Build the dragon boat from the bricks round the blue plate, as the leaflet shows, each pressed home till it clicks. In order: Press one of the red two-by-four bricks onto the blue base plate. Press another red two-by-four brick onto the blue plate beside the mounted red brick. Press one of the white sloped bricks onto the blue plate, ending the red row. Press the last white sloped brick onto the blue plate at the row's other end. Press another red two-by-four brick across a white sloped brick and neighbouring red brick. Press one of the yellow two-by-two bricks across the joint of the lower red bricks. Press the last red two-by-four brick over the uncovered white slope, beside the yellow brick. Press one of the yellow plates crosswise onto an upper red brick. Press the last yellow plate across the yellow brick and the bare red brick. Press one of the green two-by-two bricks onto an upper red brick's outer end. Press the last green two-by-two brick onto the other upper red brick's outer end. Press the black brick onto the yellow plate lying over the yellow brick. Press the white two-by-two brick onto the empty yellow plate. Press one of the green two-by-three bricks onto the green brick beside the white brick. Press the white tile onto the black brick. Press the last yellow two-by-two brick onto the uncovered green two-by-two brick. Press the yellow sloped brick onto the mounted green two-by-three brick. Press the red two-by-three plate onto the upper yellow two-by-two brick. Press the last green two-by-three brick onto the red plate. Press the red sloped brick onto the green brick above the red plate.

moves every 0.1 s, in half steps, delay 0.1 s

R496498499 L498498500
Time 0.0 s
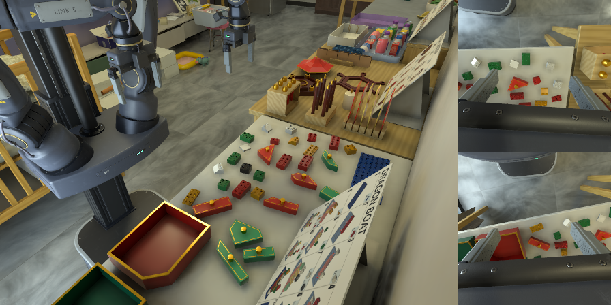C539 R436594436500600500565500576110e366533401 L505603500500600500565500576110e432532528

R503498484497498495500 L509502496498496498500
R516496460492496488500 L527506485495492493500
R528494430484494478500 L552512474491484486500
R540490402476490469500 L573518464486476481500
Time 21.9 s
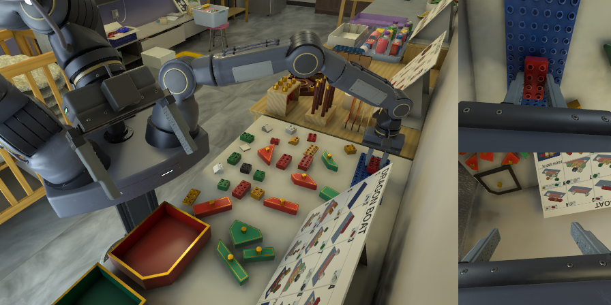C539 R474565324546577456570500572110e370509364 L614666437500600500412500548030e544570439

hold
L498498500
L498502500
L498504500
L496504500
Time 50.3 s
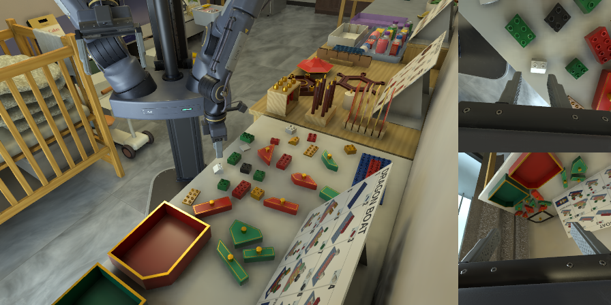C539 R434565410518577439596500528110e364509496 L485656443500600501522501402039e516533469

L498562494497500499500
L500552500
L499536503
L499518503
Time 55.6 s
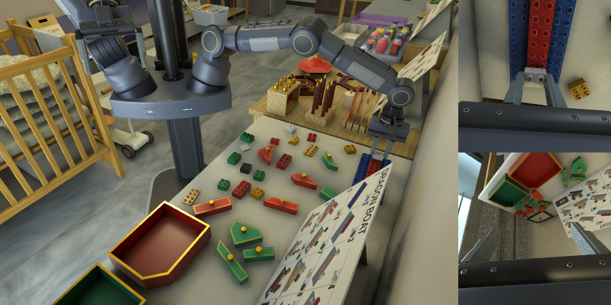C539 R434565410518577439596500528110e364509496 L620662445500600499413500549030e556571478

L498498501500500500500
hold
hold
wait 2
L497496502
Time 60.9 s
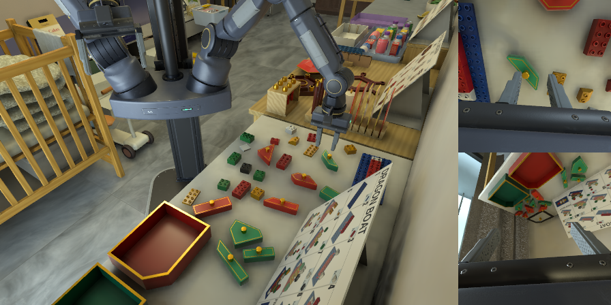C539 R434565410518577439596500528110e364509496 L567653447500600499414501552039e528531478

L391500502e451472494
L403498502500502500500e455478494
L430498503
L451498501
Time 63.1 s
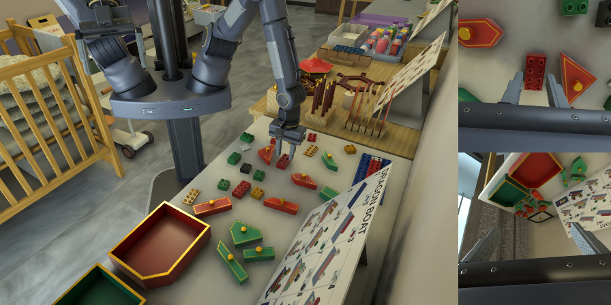C539 R434565410518577439596500528110e364509496 L542666449500600500415500553035e522535470

L498528501
L501514502
L499504503
hold
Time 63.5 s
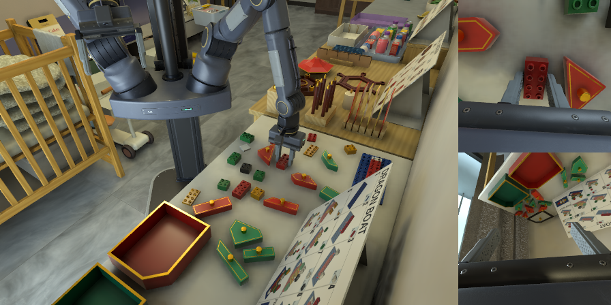C539 R434565410518577439596500528110e364509496 L542670449500600500415500553035e524538468

L498498501500500500465
hold
hold
hold
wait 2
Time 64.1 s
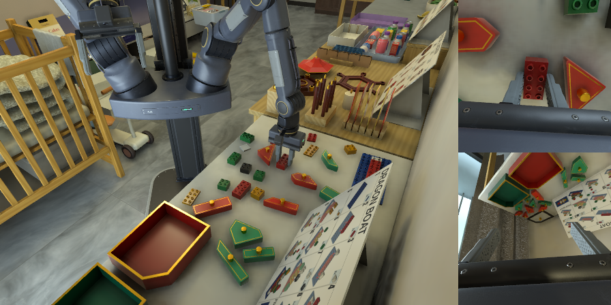C539 R434565410518577439596500528110e364509496 L542670449500600500415500553030e524538468

hold
hold
L498476501
L500452500
L506432501
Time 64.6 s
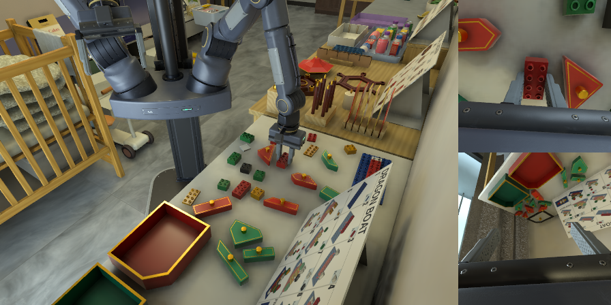C539 R434565410518577439596500528110e364509496 L542665449500600500415500553030e522534471

L513424501
L542438499500498500500
L572460493
L599482490500498500500
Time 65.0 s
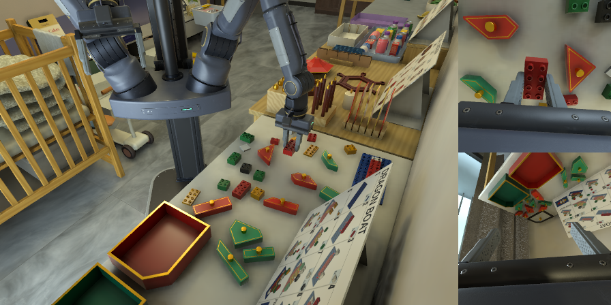C539 R434565410518577439596500528110e364509496 L551653448500600500415500552030e522527478

L617494488500498500500
L619502489500498500500
L622502489
L621502487499498498500
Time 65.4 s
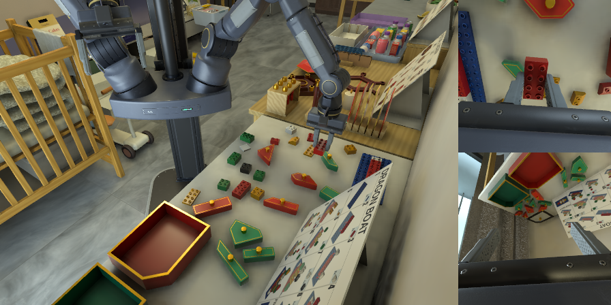C539 R434565410518577439596500528110e364509496 L577653445500600500414499551030e533537476

L621502487499496498500
L621502487
L617504488
L603512490499498498500
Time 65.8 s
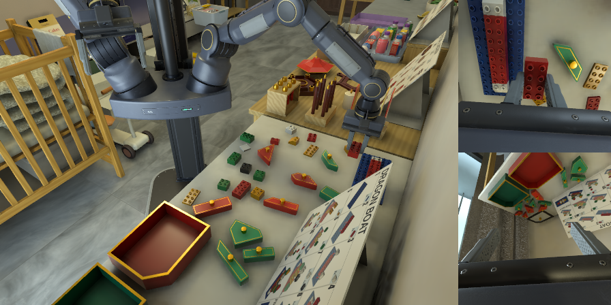C539 R434565410518577439596500528110e364509496 L603654442499600501413499550030e546554475

L587520491
L556528494
L524530496
L506518498
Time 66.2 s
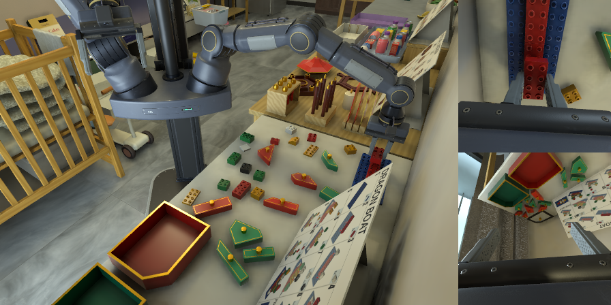C539 R435565410518577439596500528110e364509496 L616660440500600500413499549030e553571475

L500504500
hold
hold
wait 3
L497496502
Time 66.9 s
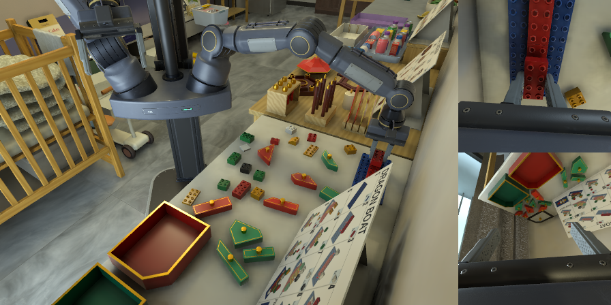C539 R434565410518577439596500528110e364509496 L616661440500600500413500549030e553571475

hold
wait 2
L498500501
L498504501
L498506501
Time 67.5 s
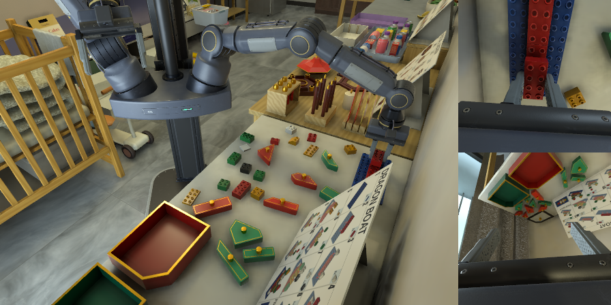C539 R434565410518577439596500528110e364509496 L616661440500600500413500549030e553572475

L498506501
hold
L498502504
L498502504
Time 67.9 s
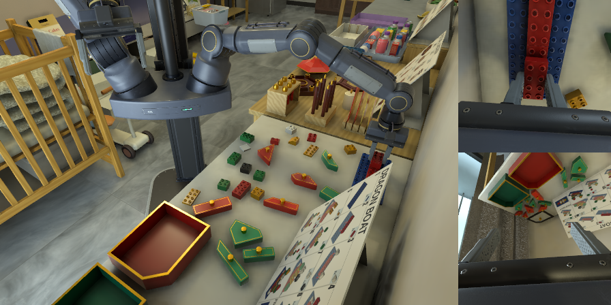C539 R434565410518577439596500528110e364509496 L616663440500600500413500549030e553573475

L498504501
L498510501
L498520501
L498526501
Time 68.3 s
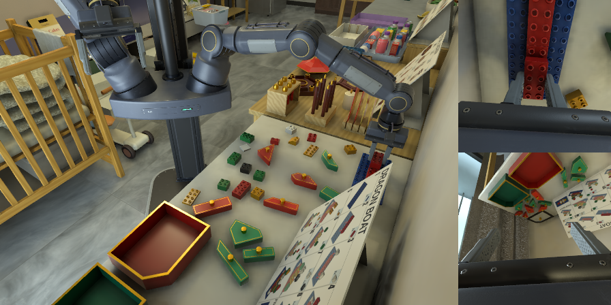C539 R434565410518577439596500528110e364509496 L616663440500600500413500549030e554574475

L498532501
hold
hold
hold
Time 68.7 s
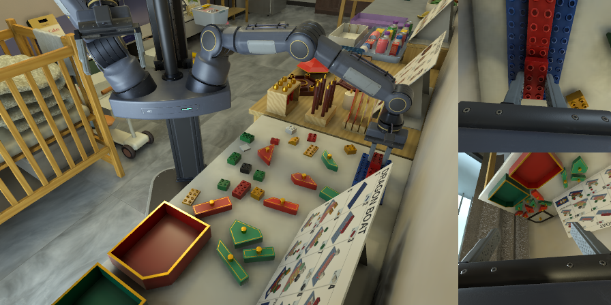C539 R434565410518577439596500528110e364509496 L616664440500600500413500549030e554575475

L497512502
L497500502498500501514
L497496502
hold
hold
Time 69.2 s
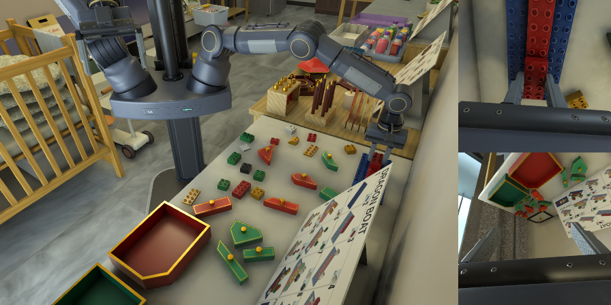C539 R435565409518577439596500528110e364510496 L616664440500600500413500549030e554573475

hold
hold
hold
hold
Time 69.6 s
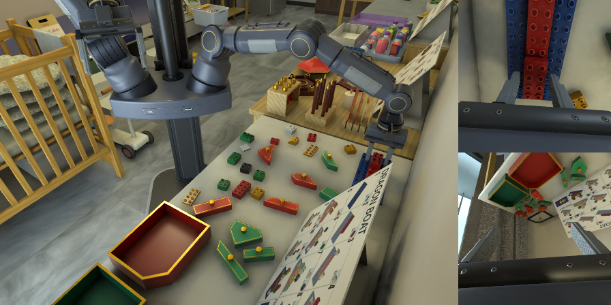C539 R434565410518577439596500528110e364509496 L616664440500600500413500549044e554573475

L498474501
L496448501500502500500
L481434496500510500500
L460436493500520500495
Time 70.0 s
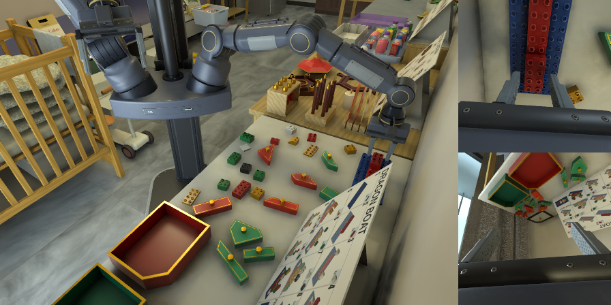C539 R434565410518577439596500528110e364509496 L615655440500600500414500551044e552566476

L427456481500530500500
L399482473500538500500
L378498468500544500500e450430492
L375502470503548501500
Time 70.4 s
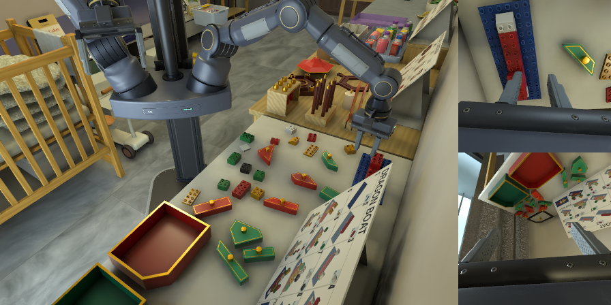C539 R434565410518577439596500528110e364509496 L595650434500600499431501573039e542549474

L371504468501550502500
L370502466500552500500
L373502466500552500500
L367502465500554500500
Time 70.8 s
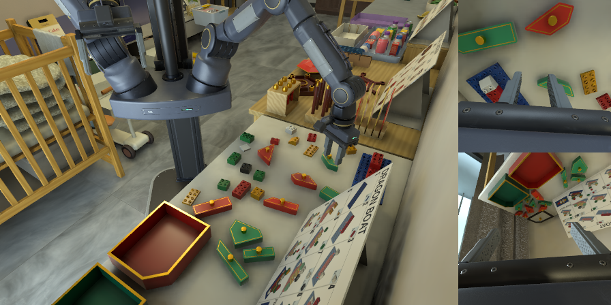C539 R434565410518577439596500528110e364510496 L567651427500600500465500594039e531539472

L373502466500552500500
L372502465501552502500
L374504468501548502500
L371504468500546500500
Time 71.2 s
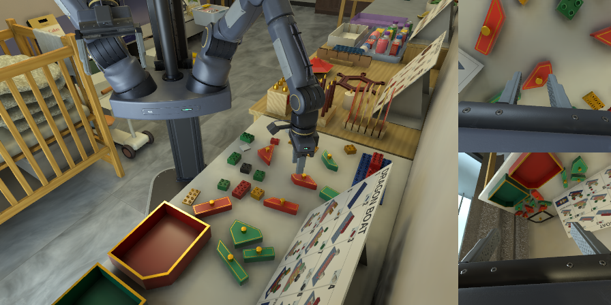C539 R434565410518577439596500528110e364510496 L539652419500600500503500600039e520535468

L381502468500542500500
L393502472500536500500
L423502481500522500500
L446500487498512501500
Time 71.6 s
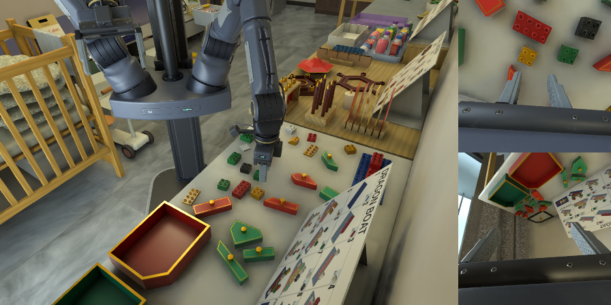C539 R434565410518577439596500528110e364510496 L517653413501600500529500596039e510535464

L475500495
hold
L500498500500500500500
hold
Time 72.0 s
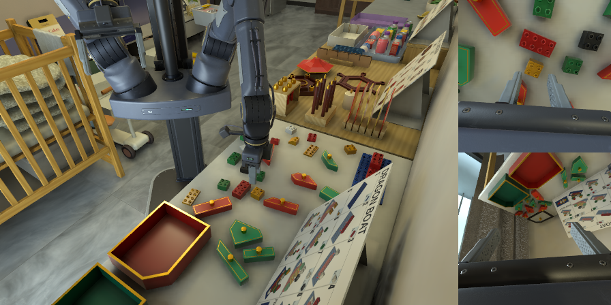C539 R434565410518577439596500528110e364510496 L513653412500600500531500595039e508535464

L501500502500502500500
L507512500500514500500
L511526498500528500500
L509540496500540500500
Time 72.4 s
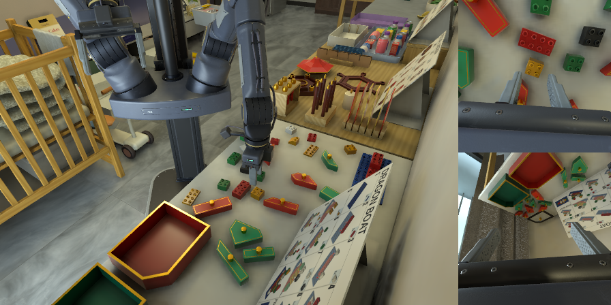C539 R434565410518577439596500528110e364510496 L515656412500600500541500591039e510537462

L508548497500544500500
L504548499500528500500
L501546502e514536481
L499536503e509528485
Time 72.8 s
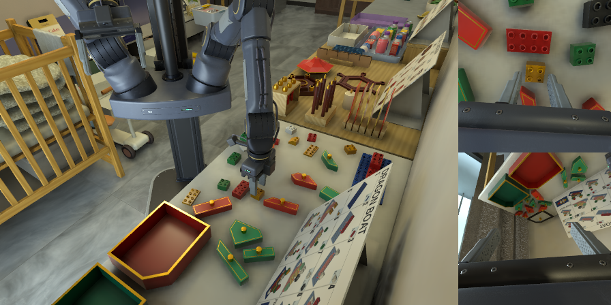C539 R434565410518577439596500528110e364510496 L516667411500600501559500581039e514545458

L499524503500500500461
L498510501
hold
hold
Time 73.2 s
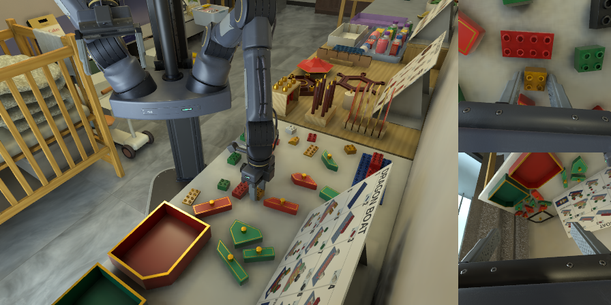C539 R434565410518577439596500528110e364509496 L516670411500600501559500581039e514547456

hold
hold
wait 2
L498476501
L501450502500502500500
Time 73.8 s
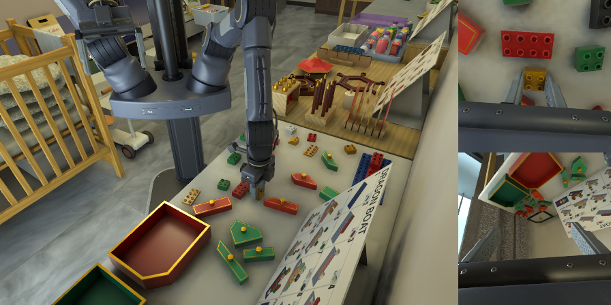C539 R434565410518577439596500528110e364509496 L516670411500600501559499581030e514546457

L507428503500512500500
L518422505500522500500
L549438513500530500500
L584458519500538500500
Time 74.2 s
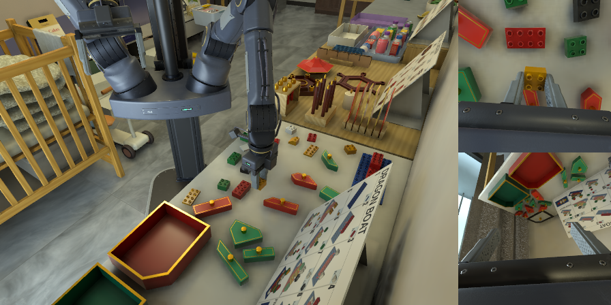C539 R434565410518577439596500528110e364509496 L519655412500600500568500573030e518537465

L606482523500544500500
L622494525500550500500
L627500526500554500500
L626500527500556500500
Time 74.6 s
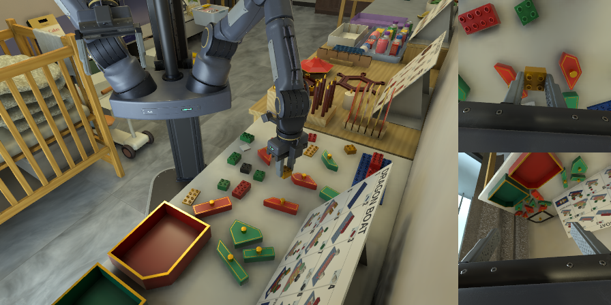C539 R434565410518577439596500528110e364509496 L543651416500600500589500546030e532539473

L623500527499558498500
L626500527499558498500
L622500525500556500500
L623500527500556500500
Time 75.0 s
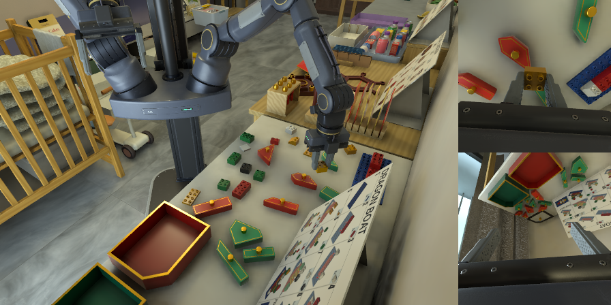C539 R434565410518577439596500528110e364509496 L571652422500600500600500505030e546548480

L625498526499554498500
L623498527499552498500
L612504525499544498500
L595508521499536498500
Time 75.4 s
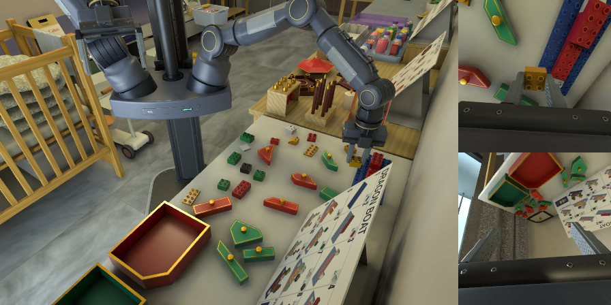C539 R434565410518577439596500528110e364509496 L598652427500600500594501466030e555561483

L566516514499526498500
L533522507499514498500
L512514504
hold
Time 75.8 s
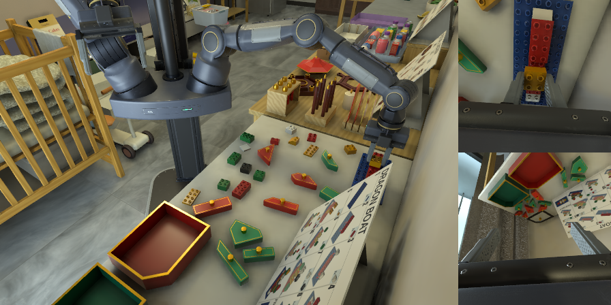C539 R434565410518577439596500528110e364509496 L610656430500600500587500451030e558572482

hold
L498498501500500500500
hold
hold
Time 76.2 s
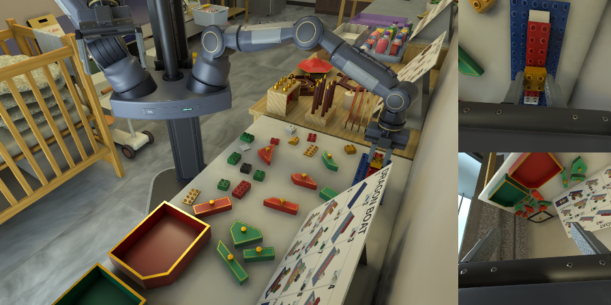C539 R434565410518577439596500528110e364509496 L611657430500600500587500451030e558572482

L494502499
L494510499
L497514499
L498514501
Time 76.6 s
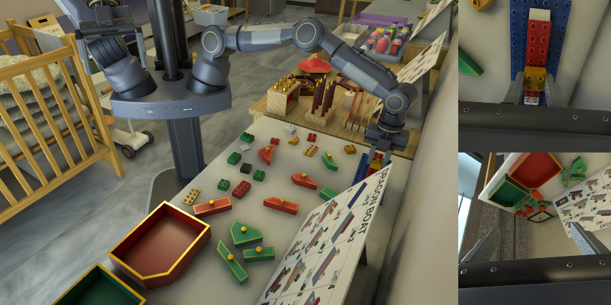C539 R434565410518577439596500528110e364509496 L610658429500600500587500451030e558573482

L497514502
L499510503
L499508503
L499504503
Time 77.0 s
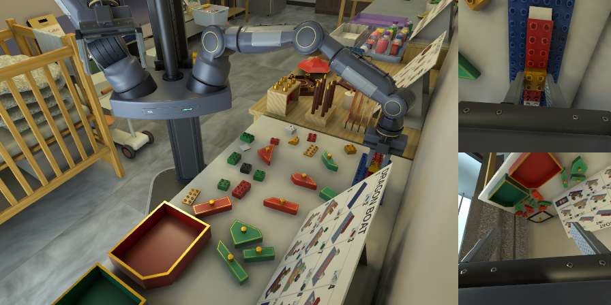C539 R434565410518577439596500528110e364509496 L611662429500600500587500451030e558575481

L498502501
L498502501
L497502502
L497504502
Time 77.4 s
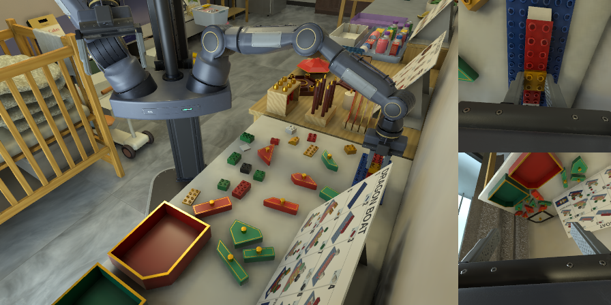C539 R434565410518577439596500528110e364509496 L611663429500600500587500451030e558576481

L498510504
L498514501
L498518501
L498518501
